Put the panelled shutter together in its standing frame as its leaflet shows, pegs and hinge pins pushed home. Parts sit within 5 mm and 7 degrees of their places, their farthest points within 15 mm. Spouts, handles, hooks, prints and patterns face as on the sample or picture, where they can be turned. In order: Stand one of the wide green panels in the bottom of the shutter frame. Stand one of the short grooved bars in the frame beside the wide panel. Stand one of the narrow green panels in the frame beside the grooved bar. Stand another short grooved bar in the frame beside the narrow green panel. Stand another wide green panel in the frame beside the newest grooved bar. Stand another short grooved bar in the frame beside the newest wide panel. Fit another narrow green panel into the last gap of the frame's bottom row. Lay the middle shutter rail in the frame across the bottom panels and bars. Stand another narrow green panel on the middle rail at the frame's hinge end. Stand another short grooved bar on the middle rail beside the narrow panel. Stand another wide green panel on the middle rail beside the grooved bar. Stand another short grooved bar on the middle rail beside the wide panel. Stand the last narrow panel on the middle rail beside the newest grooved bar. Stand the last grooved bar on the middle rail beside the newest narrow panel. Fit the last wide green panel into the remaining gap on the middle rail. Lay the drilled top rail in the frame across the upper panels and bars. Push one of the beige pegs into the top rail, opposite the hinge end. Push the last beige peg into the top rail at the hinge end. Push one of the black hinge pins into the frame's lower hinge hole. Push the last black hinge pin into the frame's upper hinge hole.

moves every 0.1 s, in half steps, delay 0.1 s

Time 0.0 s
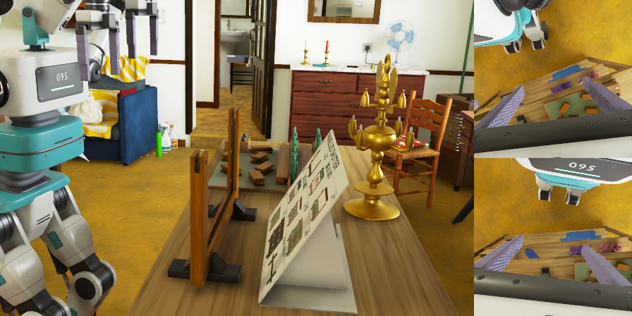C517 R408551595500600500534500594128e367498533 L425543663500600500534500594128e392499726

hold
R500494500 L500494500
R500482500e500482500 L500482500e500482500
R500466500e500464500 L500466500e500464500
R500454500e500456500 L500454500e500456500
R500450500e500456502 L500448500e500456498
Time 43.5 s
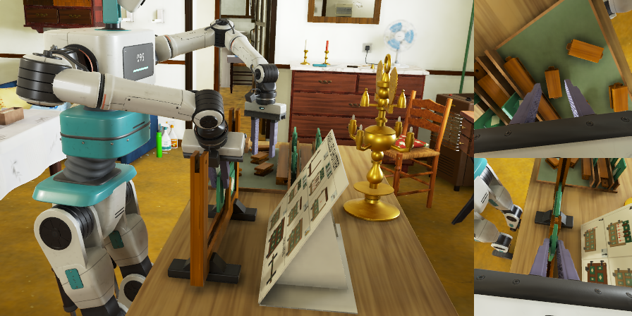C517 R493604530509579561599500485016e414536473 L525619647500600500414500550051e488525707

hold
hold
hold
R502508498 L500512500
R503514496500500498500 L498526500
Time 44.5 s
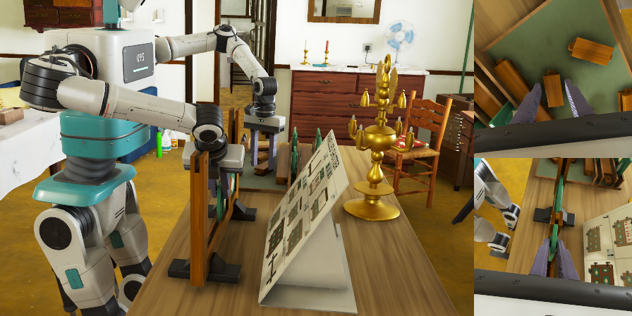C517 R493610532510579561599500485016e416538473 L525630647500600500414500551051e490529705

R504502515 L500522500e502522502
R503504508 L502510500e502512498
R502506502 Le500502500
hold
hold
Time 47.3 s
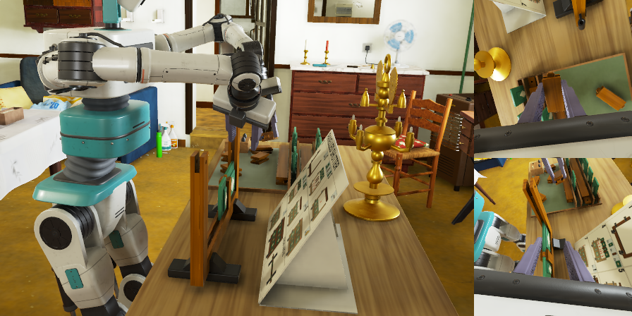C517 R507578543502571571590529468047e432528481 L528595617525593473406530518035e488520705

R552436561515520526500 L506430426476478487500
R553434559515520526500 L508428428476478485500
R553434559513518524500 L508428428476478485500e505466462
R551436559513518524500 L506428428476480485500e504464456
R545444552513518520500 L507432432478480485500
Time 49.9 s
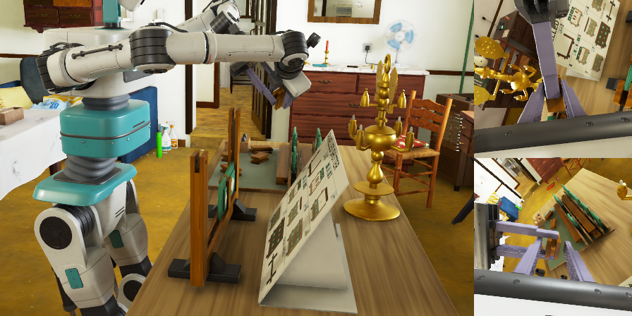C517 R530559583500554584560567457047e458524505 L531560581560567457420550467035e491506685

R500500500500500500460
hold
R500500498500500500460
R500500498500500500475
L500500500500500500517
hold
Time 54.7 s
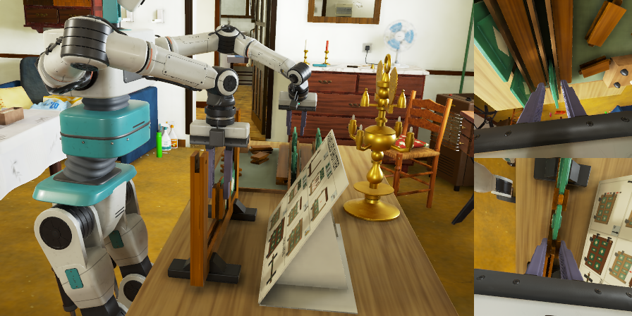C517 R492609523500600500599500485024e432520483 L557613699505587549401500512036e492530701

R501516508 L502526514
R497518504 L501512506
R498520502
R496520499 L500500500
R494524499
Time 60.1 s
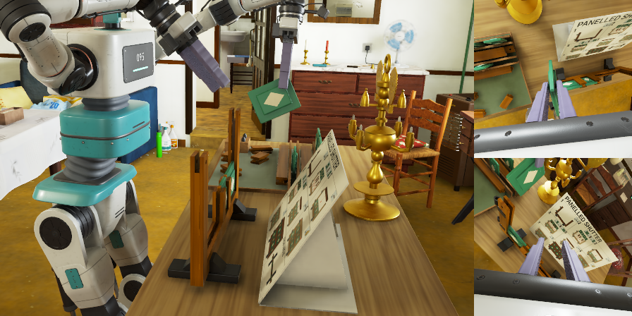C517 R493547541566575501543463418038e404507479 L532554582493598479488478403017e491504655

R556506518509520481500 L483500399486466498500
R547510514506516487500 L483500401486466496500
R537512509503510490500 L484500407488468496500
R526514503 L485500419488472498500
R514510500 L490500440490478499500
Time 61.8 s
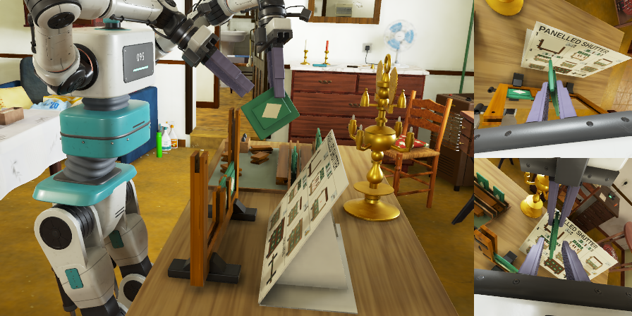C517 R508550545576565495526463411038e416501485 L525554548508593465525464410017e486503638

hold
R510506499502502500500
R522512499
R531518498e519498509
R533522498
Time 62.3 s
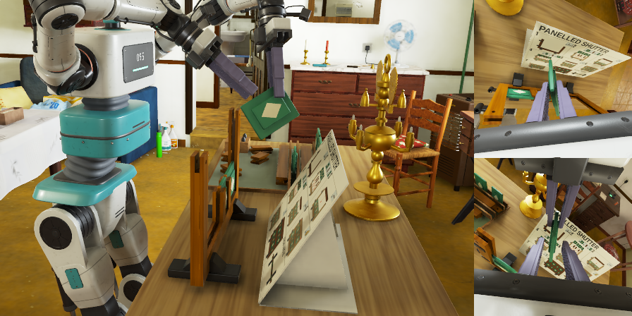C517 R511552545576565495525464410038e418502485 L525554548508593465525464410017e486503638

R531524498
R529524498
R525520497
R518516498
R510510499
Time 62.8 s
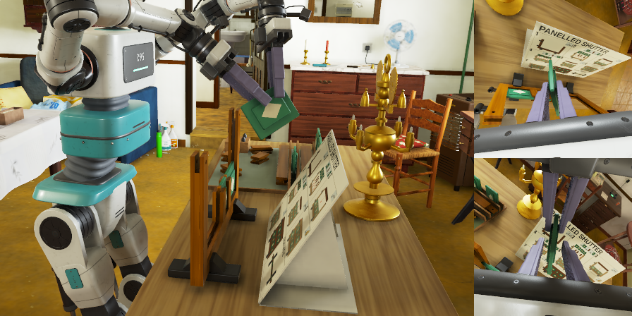C517 R519558544575565495525464410038e424503487 L525554548508593465525464410017e486503638

hold
hold
R498500502500500500462
hold
R500498500
hold
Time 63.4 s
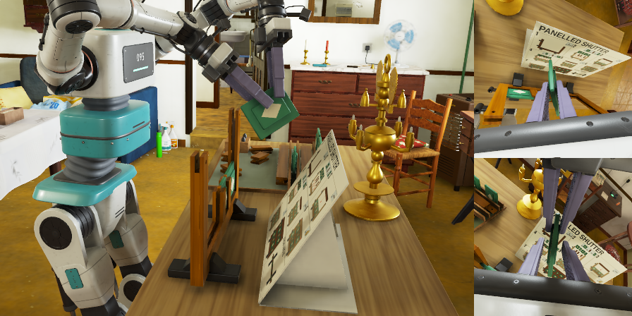C517 R519559544576565495525464410038e425503487 L525554548508593465525464410017e486503638

hold
hold
L500500500500500500519
hold
hold
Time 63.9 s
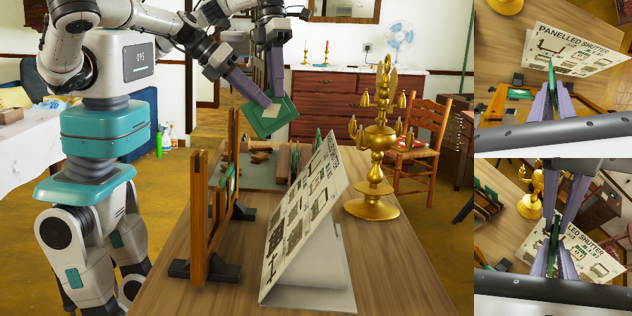C517 R519559544576565495525464410017e425503487 L525554548508593465525464410017e486503637

hold
L500496502
L499484506
R498498502 L498466512
R485490504500494502500 L495452520
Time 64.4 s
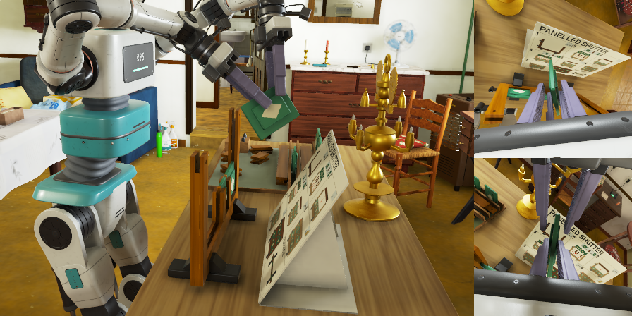C517 R519559544575565495525464410017e425503487 L525553548508593465525464410036e486503638

R469478506499488506500 L495444524500500502516
R447472503496482512500e450498481 L493440523
R432472497496474516500e437506475 L493446525500502500500
R429488485498470518500 L489472535502506498500
R431510473497470520500 L488502547504512499500
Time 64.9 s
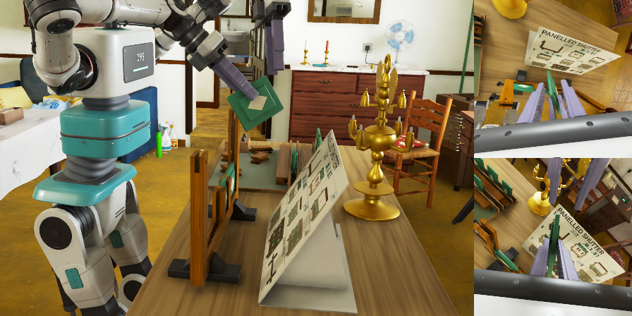C517 R509553544570571504540465415017e415504483 L524538554507593464525463410040e483497641

R435536457495470522500 L484532562506520499500
R441554446495468520500 L480552576508526497500
R444566438495470520500 L476562586510530497500
R446568434495470520500 L475564585510532497500
R446570434495470520500 L474564587510532497500e508514580
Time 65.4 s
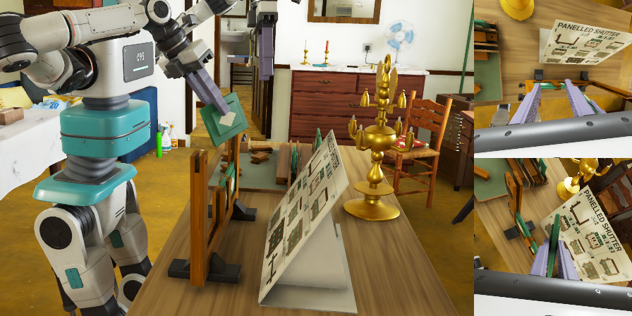C517 R491563532553582519568472432017e398522473 L519547572504595469505469405052e488496662

R446570434495470520500 L474564587510530497500
R446568434494470517500 L475564585510530497500
R448568435493470519500 L477566584510530497500
R462568440495470520500 L477568582510530497500
R483568447495470520500 L477572580510532497500
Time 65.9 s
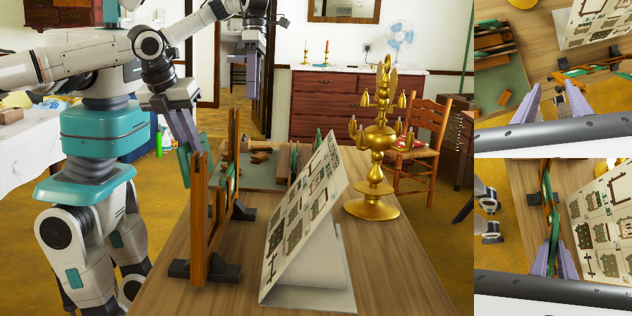C517 R477582514531591528588484456017e386537472 L512565596499597477476477406052e489502683

R515568462494472517500 L480574578510532497500
R544566476494472517500 L480576578510530497500
R556560487494478513500 L480576576510530497500e492528547
R555550497497484508500 L480578574510530497500e490528543
R542534502 L480576574510530497500e490532543
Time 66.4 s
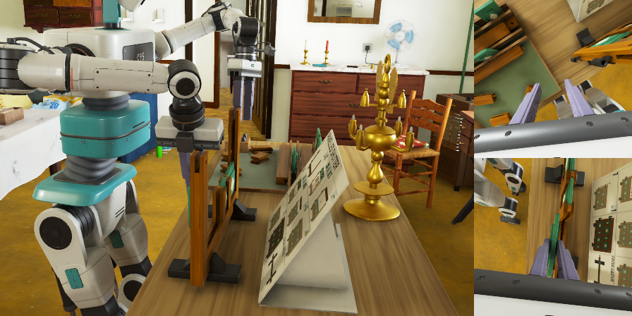C517 R482601505507595530598499481017e404530472 L506585618497599486449487415052e488511699

R530522504 L480576574511530495500e488534543
R514510504 L480576574511530495500e486536543
R504502503500500500500 L480576572508530497500e483532540
L483572564508526497500e486532532
L487564551506520497500e488530527
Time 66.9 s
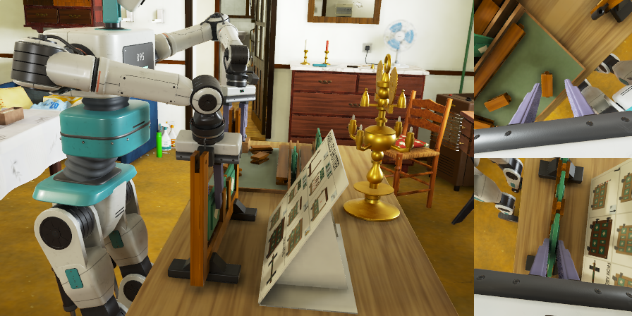C517 R489606505505595530599500484017e413529474 L500607638498600496426496433052e484521711

L492552529504512499500
L496536512
L500518502
hold
hold
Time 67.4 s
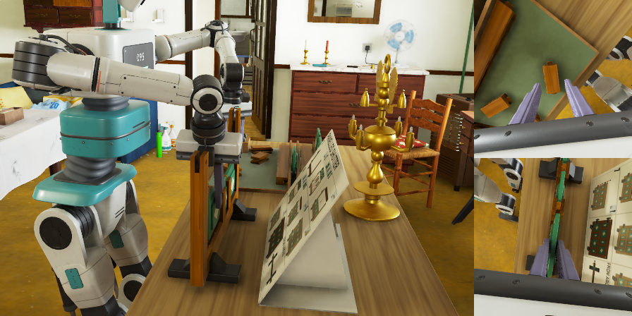C517 R489606505504595530599500484017e413529474 L498619645499600500419499441052e483526715

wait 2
R500506500498500500500 L504512499500502500500
R502512500 L506526499502502498500
R502516502498498500500 L502538498
R500516502 L500546498
R501512508 L500546500
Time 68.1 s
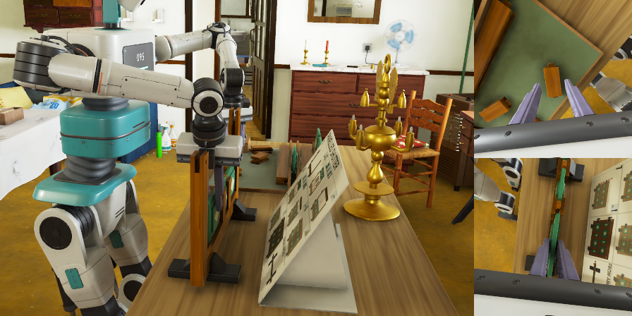C517 R489609505504596529599500485017e413529474 L499624645500600501419500442052e485528712

R502508512 L500538500e504534503
R502504514e506494503 L500528500e504530503
R502500514 L500520500e502516502
R503500508 L502510500e503502496
R502504502 L500504500
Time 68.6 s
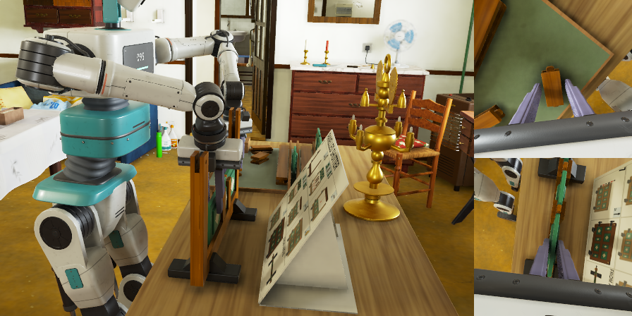C517 R489611508504596528599500485017e415529474 L499634645500600501419500441052e487535712

hold
R500502502
hold
hold
R500502502502500500531 L500500500500502500460
L500500500500502500460
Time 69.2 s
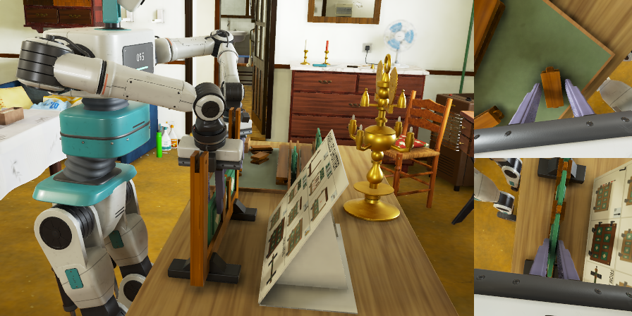C517 R489611508504596528599500485017e415529474 L499634645500600501419501441052e487534711

L500500500500500500460
hold
L500500500500500500465
hold
hold
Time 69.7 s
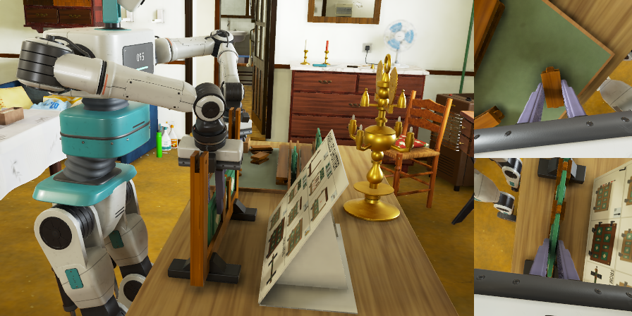C517 R489611508504596529599500485017e415529474 L499634645500600501419501442035e487534711

hold
hold
hold
R501492496 L500492500
R499476492 L500476500
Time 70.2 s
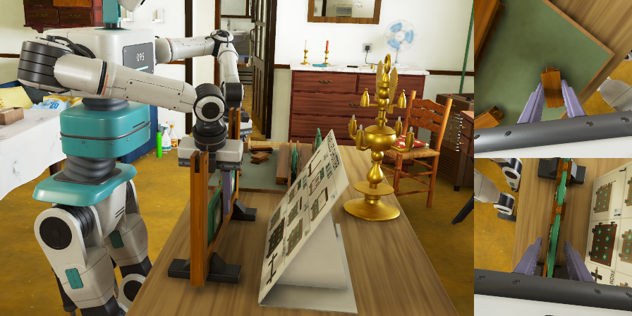C517 R489611509504596529599500485048e415529474 L499634645500600501419501442035e487534711

R499458490 L502456498498500500500
R500444488500502500500 L503440494498502498500
R506440501501506504500 L509430479495504493500
R519440525505512509500 L518424458490510485500
R532440549508516513500e546466520 L524422443487514478500
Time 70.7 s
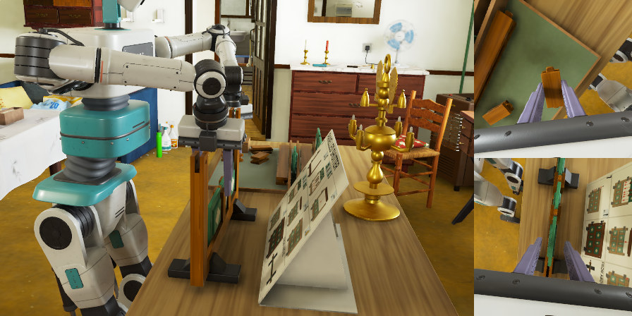C517 R490598508504595530598502482048e414527474 L501619641505600497417502444035e484530714

R540436562512522516500e559462528 L525420437483516476500
R541434568514524518500 L525418433481518475500e497468490
R543432572514524518500 L527416433483518474500e499468490
R545434573514526518500 L527416433483516474500e500470488
R545434571512526518500 L525418431481516473500e500474488
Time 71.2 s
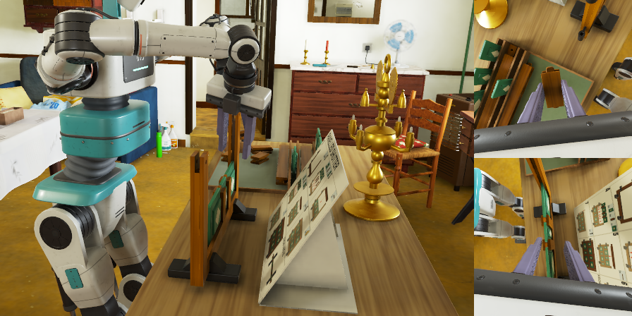C517 R501580526496591541590521463048e429517482 L508596624527594480411516457035e484521712

R543432570512524518500 L526422429481518475500e500474484
R543432572514524516500 L526426425481518473500
R545434571514526516500 L529432419481516473500
R545434571514526518500 L530438413481516473500
R545434571514524518500 L532446409483518474500
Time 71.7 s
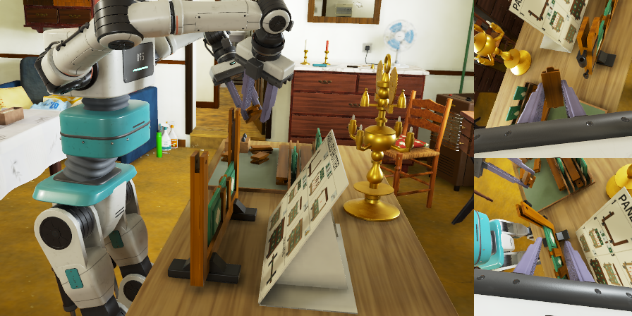C517 R513561545492585553574541446048e444511495 L515576603544580460411532467035e485514706

R545434569512524516500 L532450407483518474500
R540442562510522513500 L528454409481516475500e520496456
R530456550509516511500 L525460417483514478500e517498460
R519478539507510507500 L521468432486512482500
R510502528504506503500 L516478454492508487500
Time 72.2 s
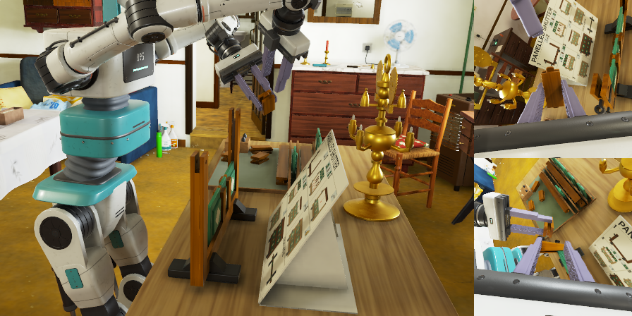C517 R523546562491578562556555438048e456508511 L523563579553562442416547474035e491513693

R502510516 L509488475495506491500
R499506506 L503496490
R500502502500500500500 L500498500498500500500
hold
R500500500
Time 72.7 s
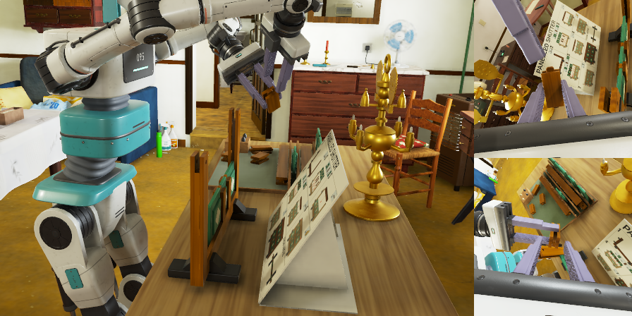C517 R524547565492577563554557438048e457509512 L525561574554557438418551475035e493514690

R499504504 L500502500
R501514510
R500524516502502500500
R499528520
R499530522e500502498
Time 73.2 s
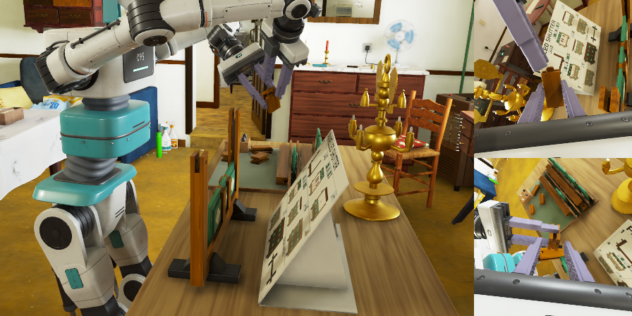C517 R524551568492577564554557438048e456510511 L525561574554557438417551475035e493514690

R501532524
R501528522
R500524516
R501516510
hold
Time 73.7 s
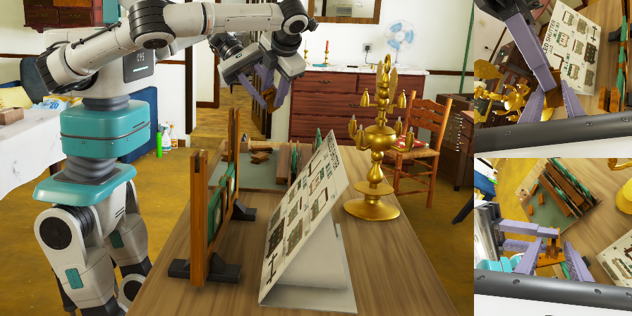C517 R524558574492577564554557438048e457511511 L525561574554557438417551475035e493514690

R500500502
R500500500502500500460
R500500500502500500460
R500500498500500500460
hold
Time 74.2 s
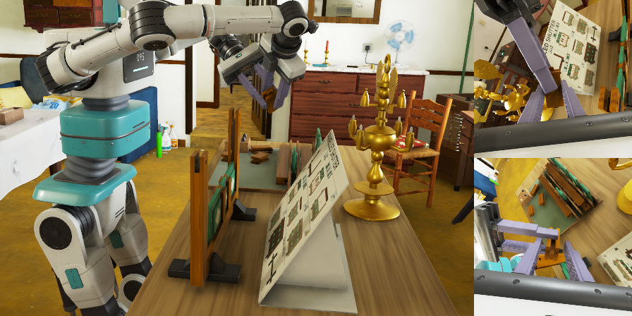C517 R524559574492576564554558439048e457512510 L525561574554557438417551475035e493514690

hold
R500500500500500500469
hold
hold
L498498500500500500517
hold
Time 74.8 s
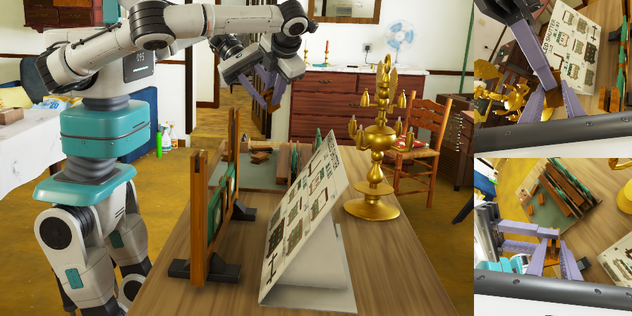C517 R524559574492576564554558438024e457512510 L525561574554557438417551475035e493514690

hold
hold
L500498502
L492490511
R498500498 L483482522500500500484
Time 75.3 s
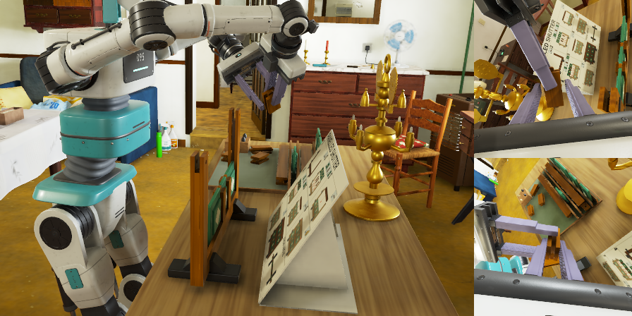C517 R524559574492576564554558438024e457512510 L525560574554558438417551475052e493514690

R488506486496496499500 L475474535
R476512467490492497500 L474474543500502502500
R459522442484486496500 L491490551499504504500e472502561
R448530422480480495500 L510510560501506508500
R441534411478478495500 L527526572500508512500
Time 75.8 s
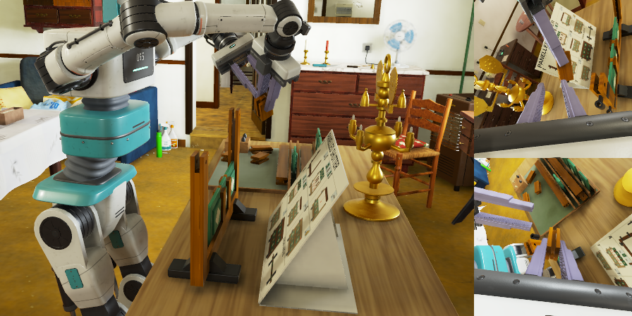C517 R517563564489582557560551438024e454511506 L520556586552558437416549476036e487513701

R440536407476476497500e459490462 L535536583500510516500
R439536409476476497500e458488466 L539538588500512516500
R439534409476476497500e454490466 L539538588502512514500
R438534407476476495500 L537540586502512514500
R440534405476478495500 L535542585502512516500
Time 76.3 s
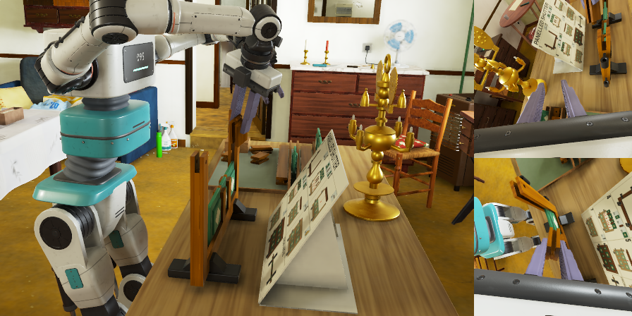C517 R501572539484592535575534444024e441508495 L530566609536565433408536485036e476525721

R442534407476478497500 L535546585502510514500
R442534407474476497500e448502469 L535550583502510514500
R442534407474476497500 L536552579500512514500
R442532407476478495500e441526462 L534554579500512514500
R442532407476478495500e437538459 L532558577502512514500
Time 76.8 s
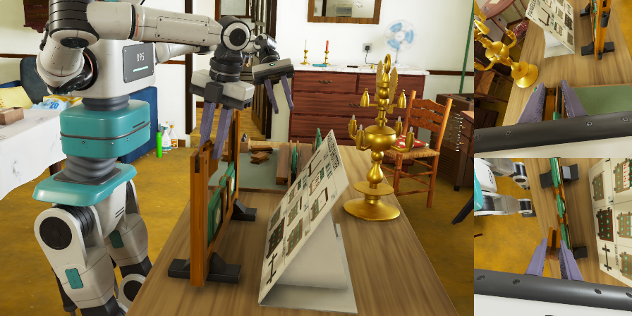C517 R485582513484598509588518456024e426510484 L540579632519569430403522495036e470534728

R444532408476478497500e438532467 L532560575502512514500
R460536418476478497500e451526477 L532562577502510514500
R481540429476478497500e470534482 L532562579502510514500
R515548448476478497500 L532558575502510514500
R547556464478480495500e538516505 L531556569502510514500
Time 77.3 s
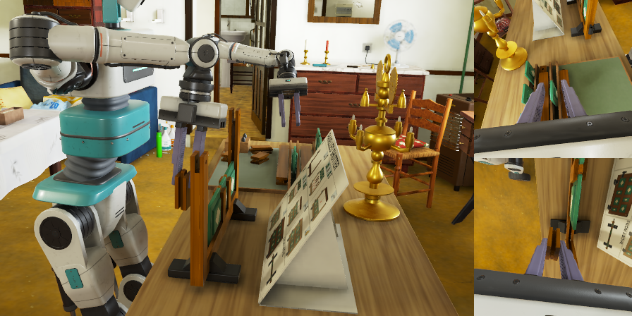C517 R475592490490598484596506473024e411519475 L548595654501570429400508506036e475539725

R557558483482482496500e551518509 L525548554501508510500
R549556496486486496500e549516511 L518540535501504506500
R529544508e535512509 L509532509
R513530512498498498500 L501526490502500502500
R503516508 L499514490
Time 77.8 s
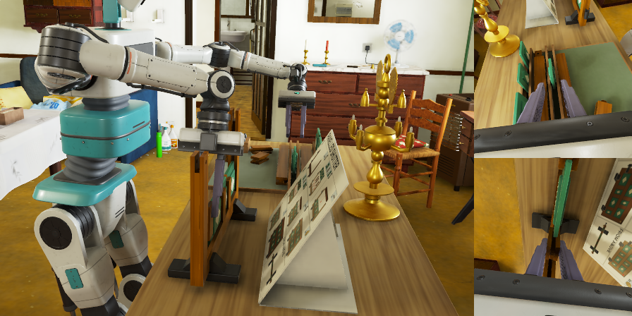C517 R486606488495596471599501485024e423524478 L552607663492570429401500512036e484545715

hold
hold
hold
R501502506500500498500 L499514490502500498500
R503506510 L499528478
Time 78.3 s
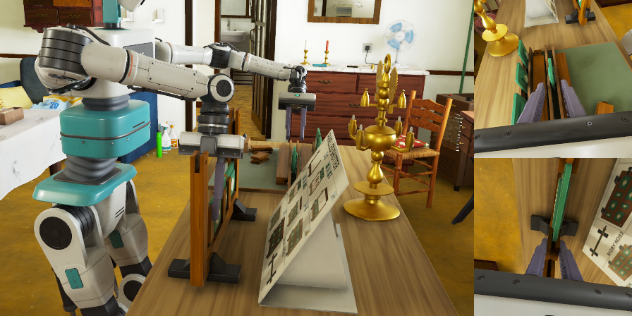C517 R486608489495596471599500485024e424524478 L553608662492570429401500511036e485546714

R504508515 L496536467
R504508519 L497536465
R502510516 L498528471
R501514508 L497520479
R499518506 L500510488
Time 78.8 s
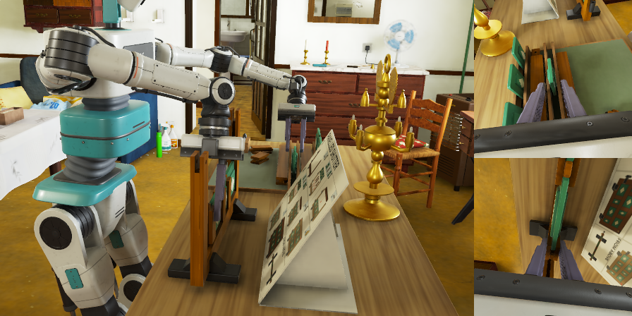C517 R487610492496595471599500485024e426525479 L552617654492571430401500512036e486549712

R499520506
R497520506
R495522505
R495524505
hold
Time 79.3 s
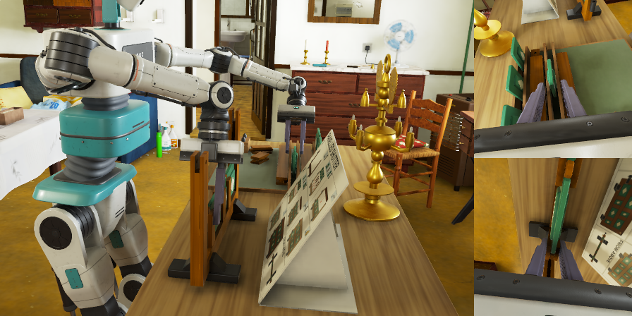C517 R487612492496595470599499485024e426526479 L551617653492571430401500512036e486549712

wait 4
L504502499
hold
hold
hold
R497512504
R500502502502500500523 L502500498500500500464
R500500502
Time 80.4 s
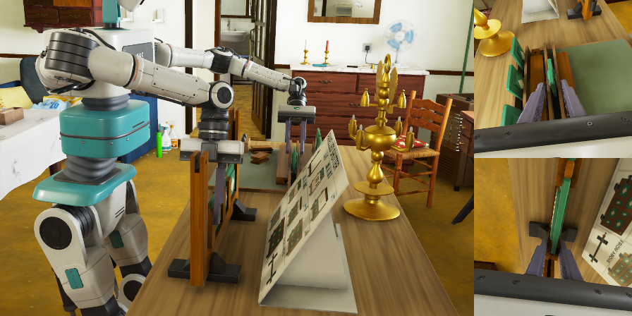C517 R487612492496595470599499485024e426526479 L552618653492571430401500512036e486549712

hold
hold
R500500500
hold
R500496500 L498498500
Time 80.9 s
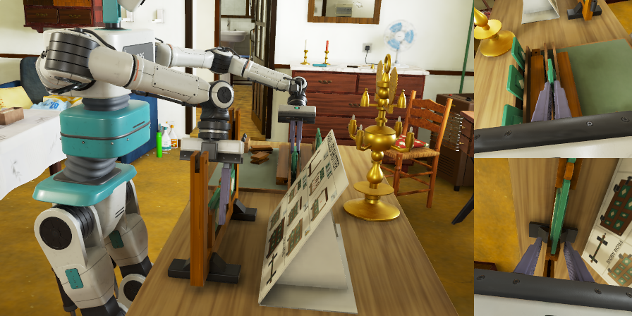C517 R487612493496596471599499485047e426526479 L552618653492571430401500512006e486549712

R501482504 L498488500
R503466510 L500472500e497480506
R502450516 L500460500
R505438523502502500500e503470508 L500450500
R513430538507508495500e503466510 L500444500
